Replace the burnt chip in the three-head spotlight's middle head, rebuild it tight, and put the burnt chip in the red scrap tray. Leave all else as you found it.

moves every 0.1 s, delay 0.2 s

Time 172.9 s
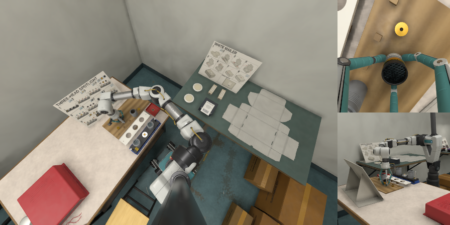C569 R395741324500600500421500562037t500476698i521513699m479513699e483659342

R534447478
R546450472500499500500
R555456466
R560462463500498499500t500513497i480489493e536479519
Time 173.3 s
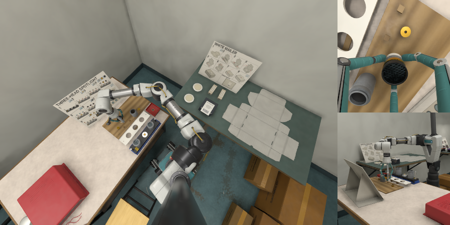C569 R401727320500600500421500561037t500476698i521513699m479513699e489651347

R563467461
R565471460500498499500
R566476459
R567481458
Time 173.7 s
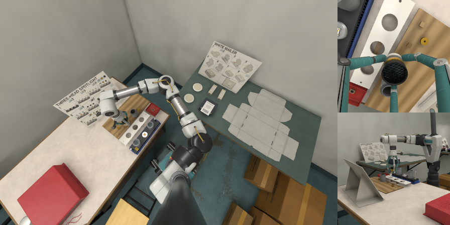C569 R419715310499600501420499560037t500475698i521513699m478513699e499645352

R567490458499499499500
R564502460e523500508
R548523470
R528541482
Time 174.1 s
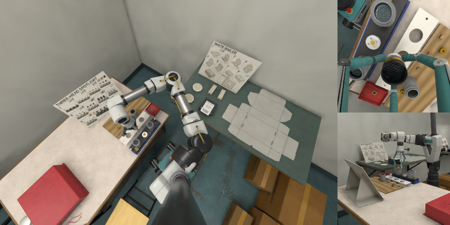C569 R439710297499600501419499559037t500475698i521513699m478513699e507643356

R512547491
R504542496
R501527497500499499500
hold
